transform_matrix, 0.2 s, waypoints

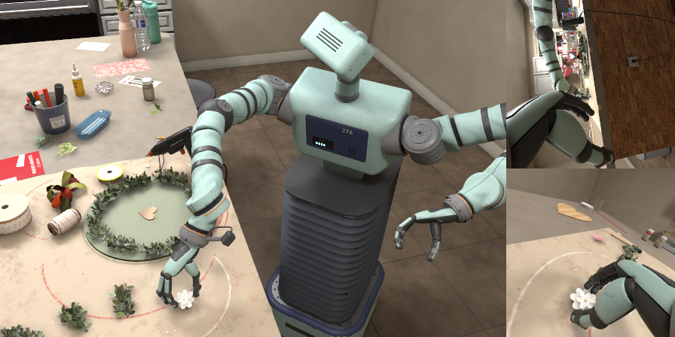R 778 -76 24, 18 29 -94, 87 -50 1, 36, tips 13 14 105, 18 62 105, 3 64 105. L 449 310 66, 76 1 -65, -16 97 -18, 56, tips 12 -5 105, 18 -73 105, 4 -73 105. Camera 1257 348 823, -70 -39 -60, -49 87 1
right matrix: 0.466 0.867 0.178 0.778 0.817 -0.499 0.290 -0.076 0.340 0.010 -0.940 0.024; gripper: 0.036; thumb: 0.013 0.014 0.105; index: 0.018 0.062 0.105; middle: 0.003 0.064 0.105
left matrix: -0.627 -0.164 0.761 0.449 -0.245 0.970 0.008 0.310 -0.739 -0.181 -0.649 0.066; gripper: 0.056; thumb: 0.012 -0.005 0.105; index: 0.018 -0.073 0.105; middle: 0.004 -0.073 0.105

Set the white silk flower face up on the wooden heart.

right matrix: 0.480 0.858 0.182 0.776 0.809 -0.514 0.286 -0.080 0.339 0.010 -0.941 0.045; gripper: 0.020; thumb: 0.013 0.018 0.104; index: 0.018 0.060 0.105; middle: 0.003 0.061 0.104
left matrix: -0.628 -0.164 0.761 0.449 -0.245 0.970 0.007 0.310 -0.739 -0.182 -0.649 0.066; middle: 0.004 -0.074 0.105
